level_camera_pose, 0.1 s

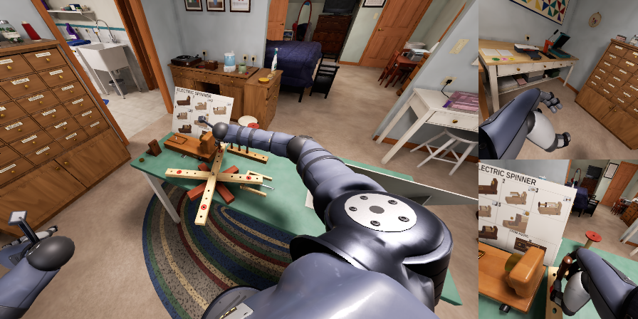R -108 538 663, -36 91 19, 44 -2 90, 2, tips 17 34 106, 19 57 108, 6 45 64, -10 41 58, -22 41 52. L -607 503 179, -48 57 66, 81 0 59, 49, tips 15 -15 124, 24 -78 126, 6 -78 125, -10 -40 66, -21 -39 59. Base. Head -36 45. Camera 662, 0 71 71, 100 0 0
R473635416464591519544498590002t500500500i500500500m500500500r500500500l500500500 L348626295452557566581500559049t500500500i500500500m500500500r500500500l500500500 B500500500 E500500

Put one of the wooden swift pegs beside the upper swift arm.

R473637416465591522543495590000t500503498i501496498 L348626295452557566581500559048l501500500 E501500
